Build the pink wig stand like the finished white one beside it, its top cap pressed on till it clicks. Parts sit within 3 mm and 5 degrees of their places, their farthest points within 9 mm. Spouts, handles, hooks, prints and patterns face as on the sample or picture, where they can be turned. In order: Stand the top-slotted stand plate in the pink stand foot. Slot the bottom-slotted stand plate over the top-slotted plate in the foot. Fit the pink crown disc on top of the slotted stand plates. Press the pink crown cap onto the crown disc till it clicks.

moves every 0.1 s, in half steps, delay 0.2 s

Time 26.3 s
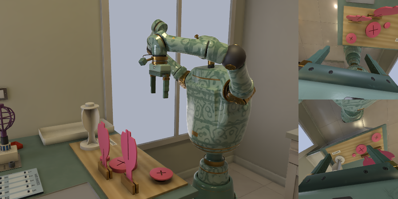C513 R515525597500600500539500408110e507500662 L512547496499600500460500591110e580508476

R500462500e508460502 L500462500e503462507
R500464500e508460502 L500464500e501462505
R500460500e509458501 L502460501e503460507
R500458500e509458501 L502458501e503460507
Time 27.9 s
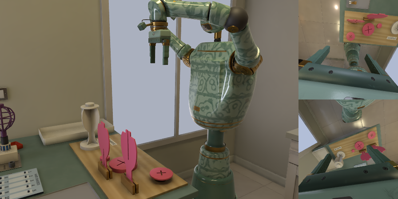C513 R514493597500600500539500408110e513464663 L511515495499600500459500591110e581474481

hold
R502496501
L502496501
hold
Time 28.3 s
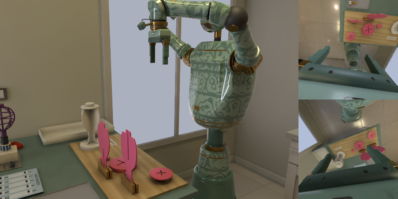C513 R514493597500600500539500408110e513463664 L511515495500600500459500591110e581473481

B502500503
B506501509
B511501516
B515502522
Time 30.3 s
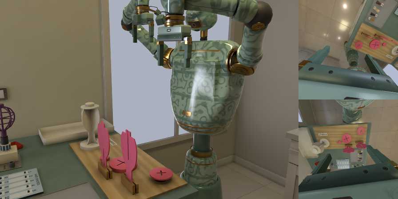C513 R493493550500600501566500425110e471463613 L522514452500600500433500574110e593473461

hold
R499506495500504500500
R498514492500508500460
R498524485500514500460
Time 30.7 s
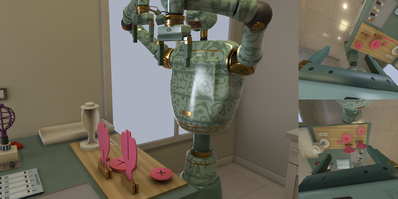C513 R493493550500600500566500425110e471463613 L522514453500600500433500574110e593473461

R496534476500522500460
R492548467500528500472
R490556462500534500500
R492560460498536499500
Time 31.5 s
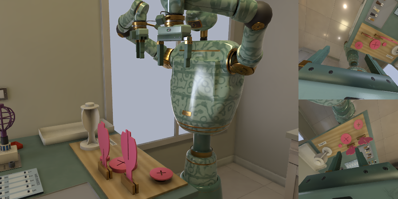C513 R489513537501600501531501405042e465473603 L522514453500600499433500574110e593473461

R492562460498538499500
R490562459498538499500
R490560459500536500500
R490562459499536502500
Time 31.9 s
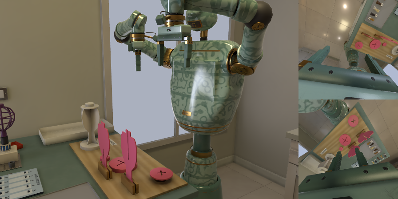C513 R487527527501600501503501400042e463481595 L522514453500600499433500574110e593473461

R492560460497536501500
R492562460498536499500
R490562459500536500500
R490562459500538500500
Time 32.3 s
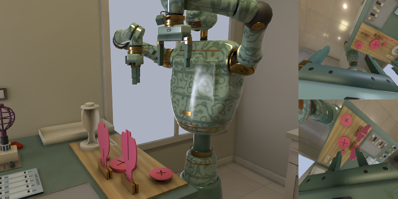C513 R485540518501600500476500403042e462489587 L523514453500600499433500574110e593472461

R491560457499538502500
R491562457499536502500
R492560460497536501500
R490560462497536501500
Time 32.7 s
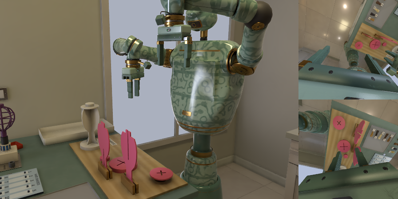C513 R483554509500600501449501414042e463498578 L522514453500600499433500574110e593472461

R490560459498536499500
R490560459500534500500
R491556464499532502500
R494550471499526502500
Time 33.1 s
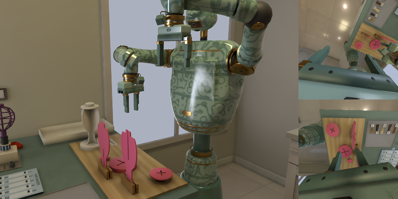C513 R480569498501600501426501433042e467509568 L522514453500600499433500574110e593472461

R496540479497520501500
R497528489498512499500e507528492
R497516493500506500500
R499506497
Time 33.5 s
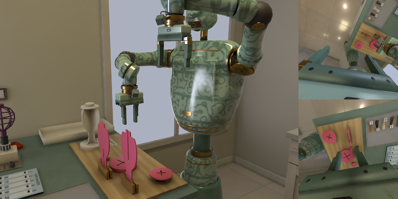C513 R479578494500600500416500445042e470515565 L523514453500600499433500574110e593472461

hold
hold
hold
hold
hold
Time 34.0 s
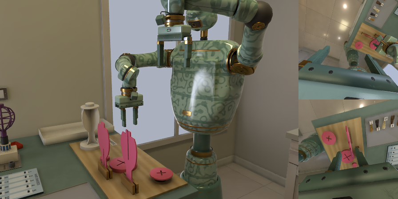C513 R479580493500600500415500447042e471517564 L523514453500600500433500574110e593472461

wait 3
R497506501
R496516500500502500500
R494534499
R494552499498502499500
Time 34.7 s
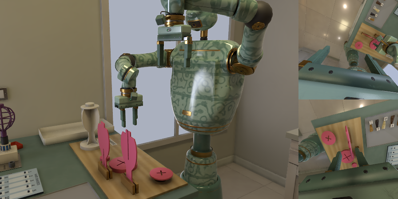C513 R479581493500600500415500447042e471517564 L523514453500600500433500574110e593472461

R497562498
R498566499
R500558500
R502544501
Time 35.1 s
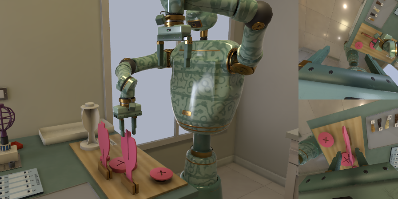C513 R477592492501600500415501448042e472523563 L522514453500600500433500574110e593472461

R502526501
R500512500
R499504502
R501502503
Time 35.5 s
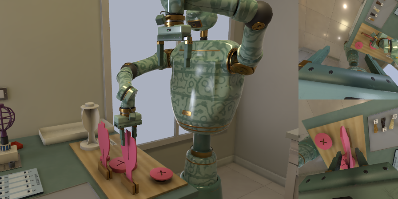C513 R477601492501600500415501448042e474529562 L522514453500600500433500574110e593472461

R502500501
R502498501500500500460
R500498500500500500460
R500498500500500500473
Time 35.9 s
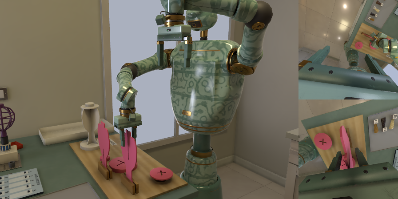C513 R477601493501600500415500448041e474530562 L522514453500600500433500574110e593472461

hold
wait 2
R502488501
R502474501
R499452502
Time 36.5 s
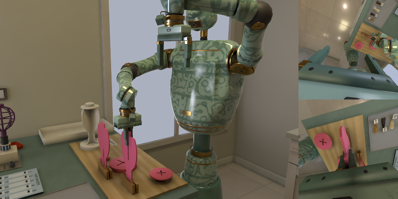C513 R477601492501600500415501448005e474530562 L522514453500600500433500574110e593472461

R499432502
R502414501
R502400501
R498402508500496500500
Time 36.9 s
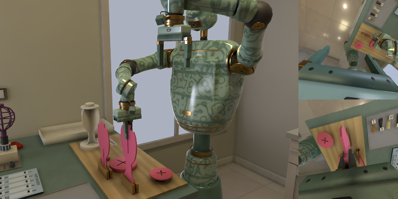C513 R477592493501600500415501448005e472524563 L522514453500600500433500574110e593472461

R496414519500492500500
R492438537502490501500e476470532
R488464556502488501500e467484548
R482492576500484500500e457490567
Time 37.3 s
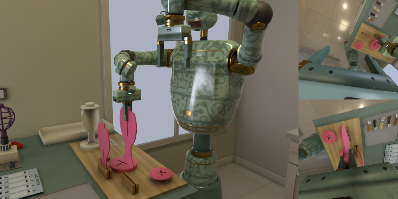C513 R477572494501600500416500445005e469511566 L523514453500600500433500574110e593472461

R479512590500484500500e454500584
R476526602502484501500
R477530603502484501500
R479532601503482499500
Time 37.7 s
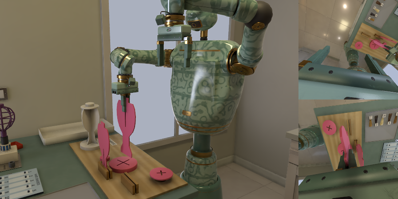C513 R473569510500600500423499437005e460509580 L522514453500600500433500574110e593472461

R477530596503484499500
R482528585502486501500
R485522568500490500500
R491516546500494500500
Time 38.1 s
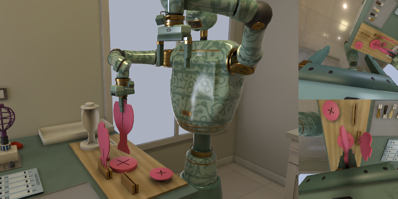C513 R468575531499600500431500427005e453512600 L522514453500600500433500574110e593472461

R495510527502496501500
R498504511
hold
hold
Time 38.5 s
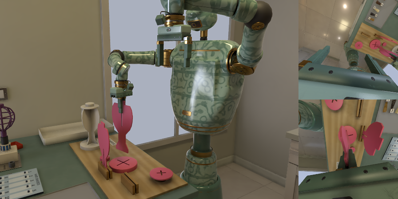C513 R466579542499600500436499424005e452513611 L522514453500600500433500574110e593472461

hold
hold
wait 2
R502504501
R501512503498498499500
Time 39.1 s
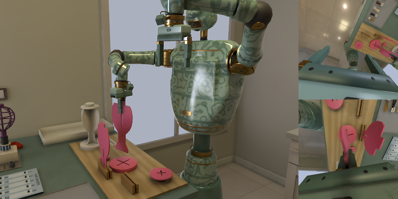C513 R465579542499600501436500424005e452513611 L522514453500600500433500574110e593472461

R501524503499498497500
R502534501
R501540498499500497500
R502540501
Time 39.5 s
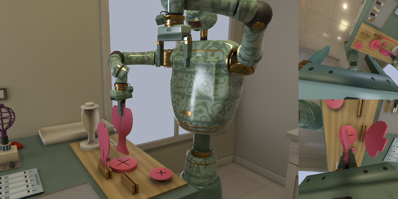C513 R465583543500600500436500423005e452515612 L522514453500600499433500574110e593472461

R502534501
R502526501
R502518501
R502510501
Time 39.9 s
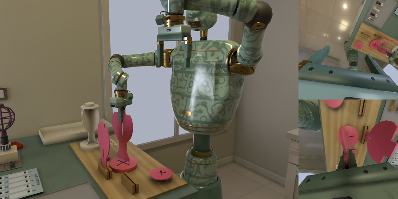C513 R466592542501600500436501423005e452519611 L522514453500600500433500574110e593472461

R500502500
hold
hold
hold
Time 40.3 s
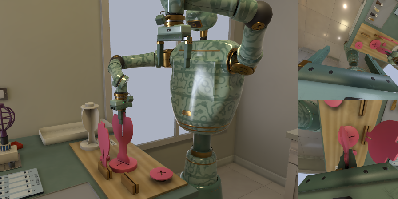C513 R466594542501600500436501423005e452521611 L522514453500600500433500574110e593472461

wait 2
R502500501
R502502501
R501504503
R499508502
R500512500
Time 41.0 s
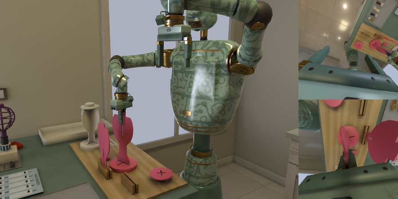C513 R466594542501600500436501423005e452521611 L522514453500600500433500574110e593472461

R502514501
R502514501
R502516501
R502514501
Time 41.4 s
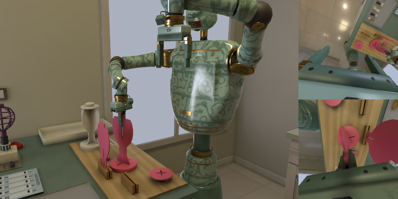C513 R466598543501600500436501423005e453523610 L522514453500600500433500574110e593472461

R500510500
R500506500
R502504501
hold
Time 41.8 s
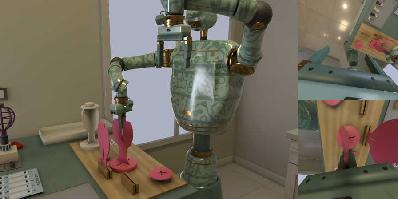C513 R465600542501600500436501423005e453524610 L522514453500600499433500574110e593472461

hold
R500510500
R500514500
R502520501
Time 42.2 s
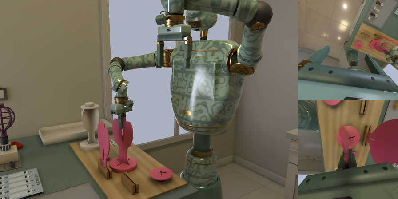C513 R466600543501600500436501423005e453524610 L523514453500600499433500574110e593472461

R502526501
R502528501
hold
R502522501
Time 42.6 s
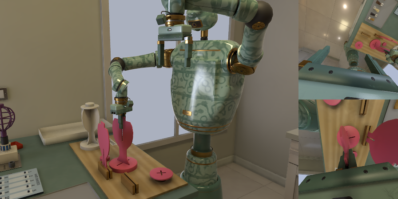C513 R466600542501600500436501423005e453524610 L523514453499600499433500574110e593472461

R502516501
R502508501
R502502501
R502500501
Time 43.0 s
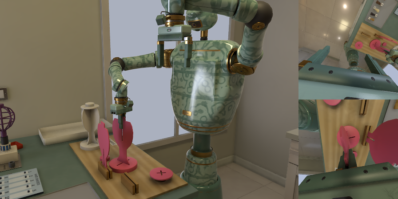C513 R466600542501600500436501423005e453524610 L523514453500600499433500574110e593472461

hold
hold
R502500501500500500537
hold
hold
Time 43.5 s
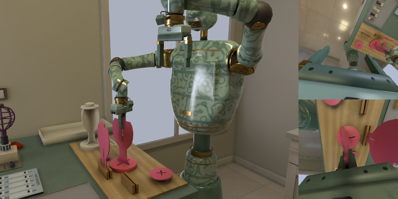C513 R466600543501600500436500423005e453524610 L523514453500600499433500574110e593472461

R500500500
hold
hold
hold
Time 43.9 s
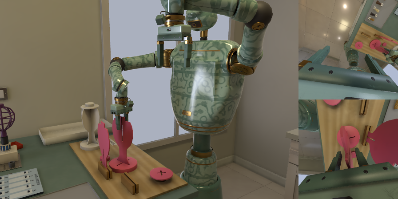C513 R466600543501600500436501423042e453524610 L522514453500600500433500574110e593472461

R500490500
R500476500
R502458501
R500444500
R496428495500504500500
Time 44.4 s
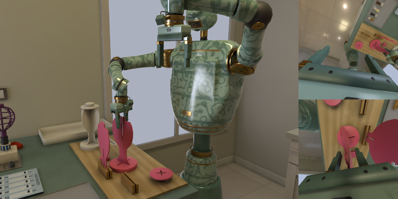C513 R466597542501600500436501423042e453523610 L522514453500600500433500574110e593472461

R492416490500508500500
R485424479501510498500
R477440465501514498500
R465464449502520501500
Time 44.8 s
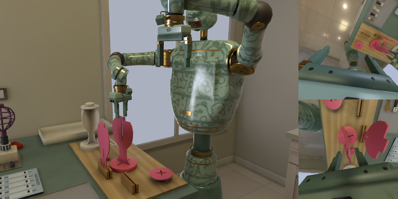C513 R465582541501600500434500425042e452515611 L522514453500600500433500574110e593472461

R458484437502524501500
R455504431500524500500
R456518434499522502500
R462522447499518502500
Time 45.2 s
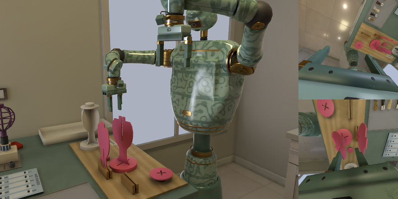C513 R458574531501600501424501435042e453511601 L523514453500600499433500574110e593472461

R473520460499514502500
R484516476499508502500
R491512488
hold
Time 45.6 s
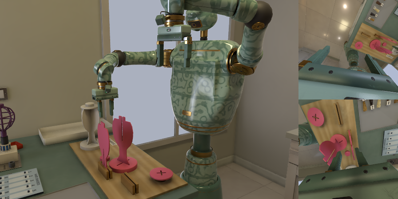C513 R450577519502600501416502446042e456514589 L522514453500600499433500574110e593472461

R500502500
hold
hold
hold
R500508500
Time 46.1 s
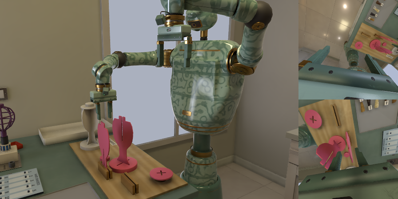C513 R448579517501600500415501447042e457515587 L522514453500600500433500574110e593472461

R500518500501502503500
R499536502
R499554502
R499564502
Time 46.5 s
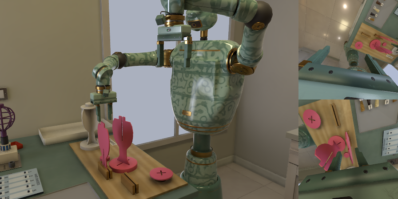C513 R448584517500600501415500448042e457517587 L523514453500600500433500574110e593472461

R500566500
R500556500
R502542501
R502526501
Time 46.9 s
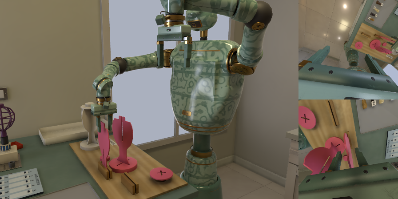C513 R448596517500600501415500448042e458523586 L522514453500600500433500574110e593472461

R500512500
R500506500
hold
hold
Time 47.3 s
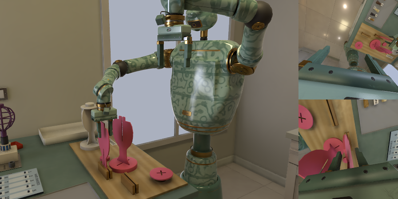C513 R448601517500600501414500448042e459527585 L522514453500600500433500574110e593472461

R502498501500500500460
R502498501500500500460
R500498500500500500467
hold
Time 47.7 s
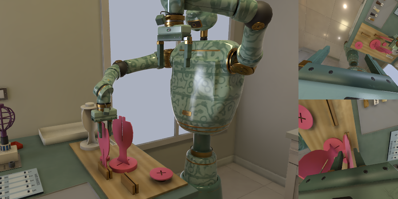C513 R448601517500600501415500448017e459527585 L522514453500600500433500574110e593472461

hold
hold
R500488500
R500476500
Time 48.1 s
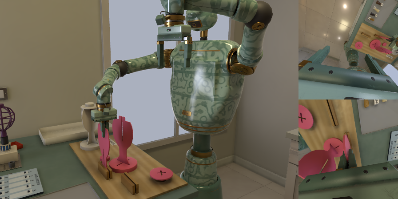C513 R448601517500600501415501448004e459527585 L522514453500600500433500574110e593472461

R499456502
R501436503
R500418500
R500404500499502502500
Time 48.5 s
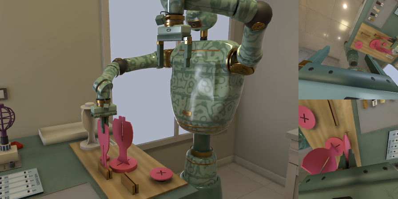C513 R448595517500600501415501448004e458524585 L522514453500600500433500574110e593472461

R502400501500506500500
R502402504500512500500e498454508
R504408505500520500500
R504412505500526500500
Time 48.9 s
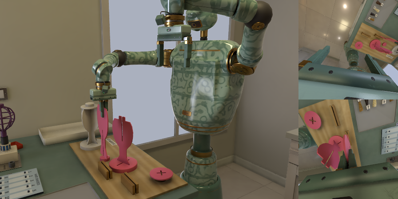C513 R448574517500600500413500451004e457513587 L522514453500600500433500574110e593472461

R505416508500532500500
R505418508500534500500
R505418508500536500500
R506418506500536500500
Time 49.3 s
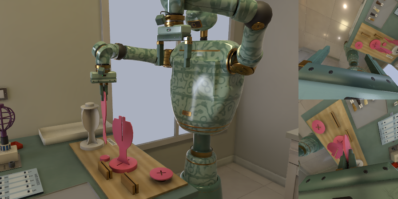C513 R449556518500600500404500471004e457504589 L522514453500600500433500574110e593472461

R508418507500536500500
R506418509500538500500
R505418508500538500500
R505420508500536500500
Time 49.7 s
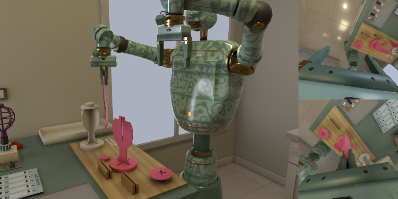C513 R450538520500600500400500498004e459494590 L522514453500600500433500574110e593472461

R507424511500534500500
R510430515500536500500
R516442524500536500500
R524458533500536500500
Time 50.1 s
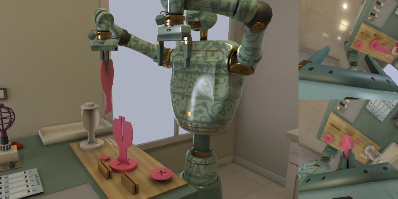C513 R451521522500600500403500526004e462485590 L522514453500600500433500574110e593472461

R530478544500536500500
R535492551500534500500
R531502549501528498500
R526506542501522498500
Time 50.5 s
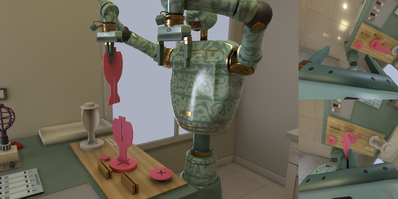C513 R456514530500600500414500551004e463480596 L523514453500600500433500574110e593472461

R520508529501514498500
R513504517500508500500
Re495510504
R503500502
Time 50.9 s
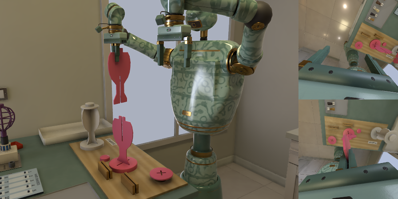C513 R461515537500600500422500563004e460482605 L522514453500600500433500574110e593472461

hold
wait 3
R500498500
hold
hold
